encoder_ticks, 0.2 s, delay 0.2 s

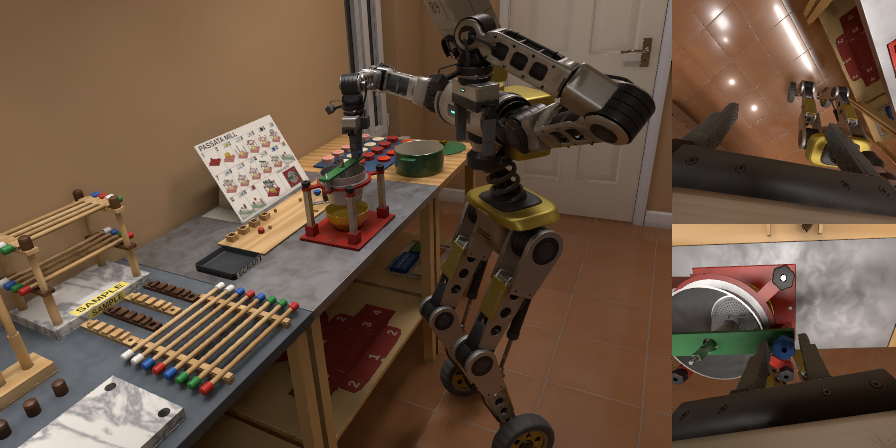R joints 108 76 -94 132 -78 97 93, 311 -279 224, 0 0 -100, -59 -81 0, 37. L joints 164 74 -116 124 134 -115 52, 240 300 391, 0 0 -100, -8 -100 0, 110. Torso joints 415. Base. Camera 762 1197 709, -21 -88 -43, -95 28 -10
3274,2914,977,3551,1160,3149,3101,37,3911,2886,728,3462,3568,734,2638,110,415,0,0,2048

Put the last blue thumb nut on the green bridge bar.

3283,2911,987,3546,1175,3162,3106,36,3911,2886,728,3462,3568,734,2637,110,415,0,0,2048
